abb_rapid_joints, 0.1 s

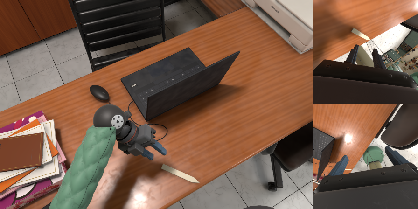R joints 102 25 -85 105 103 -97 81, 687 46 408, 0 0 -100, 0 -100 0, 110. L joints -52 46 53 135 105 -96 31, 297 500 132, -2 -63 -77, 32 -74 60, 42. Torso joints 634. Camera 45 409 915, 47 16 -87, 28 -96 -2
T_ROB_R: MoveAbsJ [101.8,25.2,-84.8,104.5,102.8,-97.0,80.6], vmax, fine, tool0;
T_ROB_R: g_MoveTo 110.0;
T_ROB_L: MoveAbsJ [-52.3,46.0,52.6,134.7,105.4,-96.0,31.1], vmax, fine, tool0;
T_ROB_L: g_MoveTo 41.5;
Set_torso [633.9];

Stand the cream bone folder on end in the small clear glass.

T_ROB_L: MoveAbsJ [-53.3,46.7,51.0,135.2,104.3,-94.2,40.4], vmax, fine, tool0;
